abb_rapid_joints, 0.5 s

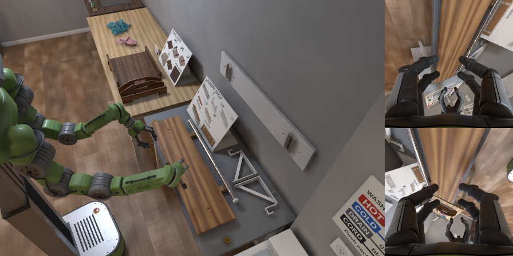R joints 32 11 55 46 87 -129 -158, 603 -339 1014, 40 50 -77, -90 4 -44, 38, tips 18 -27 147, 18 27 147, -18 27 147, -18 -27 147. L joints -27 -1 49 75 43 -104 -123, 574 -103 1017, 45 -44 -78, 87 3 49, 38, tips 18 27 147, 18 -27 146, -18 -27 146, -18 27 146. Torso joints 742. Base. Camera 252 -1013 2144, 37 57 -74, 84 -54 0
T_ROB_R: MoveAbsJ [32.4,10.6,55.2,46.2,87.1,-128.6,-158.3], vmax, fine, tool0;
T_ROB_R: g_MoveTo 38.0;
T_ROB_R: Set_thumb [18.4,-27.1,146.8];
T_ROB_R: Set_index [18.4,26.9,146.8];
T_ROB_R: Set_middle [-18.4,26.9,146.8];
T_ROB_R: Set_ring [-18.4,-26.9,146.8];
T_ROB_L: MoveAbsJ [-26.6,-0.6,48.9,75.1,43.4,-103.7,-122.9], vmax, fine, tool0;
T_ROB_L: g_MoveTo 38.0;
T_ROB_L: Set_thumb [18.4,26.9,146.9];
T_ROB_L: Set_index [18.4,-27.1,146.3];
T_ROB_L: Set_middle [-18.4,-27.1,146.2];
T_ROB_L: Set_ring [-18.4,26.8,146.2];
Set_torso [742.2];
Set_base [0.0,0.0,0.0];

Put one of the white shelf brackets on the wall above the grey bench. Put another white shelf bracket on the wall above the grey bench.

T_ROB_R: MoveAbsJ [32.4,10.8,55.8,46.3,87.8,-129.6,-157.2], vmax, fine, tool0;
T_ROB_R: g_MoveTo 38.1;
T_ROB_R: Set_index [18.4,27.2,147.2];
T_ROB_R: Set_middle [-18.4,27.2,147.1];
T_ROB_R: Set_ring [-18.4,-27.2,147.1];
T_ROB_L: MoveAbsJ [-26.7,-0.1,49.0,75.6,44.1,-105.1,-122.0], vmax, fine, tool0;
T_ROB_L: g_MoveTo 37.7;
T_ROB_L: Set_index [18.4,-27.3,146.3];
T_ROB_L: Set_middle [-18.4,-27.3,146.3];
T_ROB_L: Set_ring [-18.4,27.0,146.3];
Set_torso [708.4];
